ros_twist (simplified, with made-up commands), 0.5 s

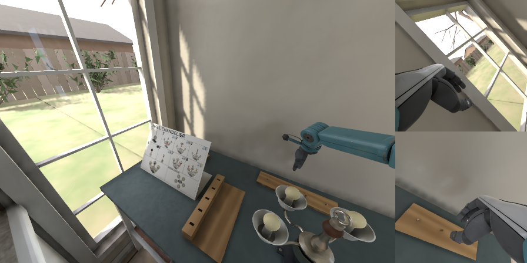R 469 -635 159, -9 19 -98, 39 -90 -21, 34, tips 15 23 124, 21 71 125, 4 71 125. L 534 472 777, 57 -1 -82, -82 0 -57, 30, tips 16 -24 124, 21 -69 125, 4 -69 125. Base. Head -18 28. Camera 161 -29 614, 83 -28 -48, -31 -95 0

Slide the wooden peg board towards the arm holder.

right_twist: {linear: {x: -0.003, y: 0.000, z: -0.174}, angular: {x: 0.00, y: 0.00, z: 0.00}}
right_gripper: {position: 0.034}
right_thumb: {thumb_x: 0.000, thumb_y: 0.000, thumb_z: 0.000}
right_index: {index_x: 0.000, index_y: 0.000, index_z: 0.000}
right_middle: {middle_x: 0.000, middle_y: 0.000, middle_z: 0.000}
left_twist: {linear: {x: 0.000, y: 0.000, z: 0.000}, angular: {x: 0.00, y: 0.00, z: 0.00}}
left_gripper: {position: 0.030}
left_thumb: {thumb_x: 0.000, thumb_y: 0.000, thumb_z: 0.000}
left_index: {index_x: 0.000, index_y: 0.000, index_z: 0.000}
left_middle: {middle_x: 0.000, middle_y: 0.000, middle_z: 0.000}
cmd_vel: {linear: {x: 0.000, y: 0.000}, angular: {z: 0.000}}
head: {pan: 0.00, tilt: 0.00}
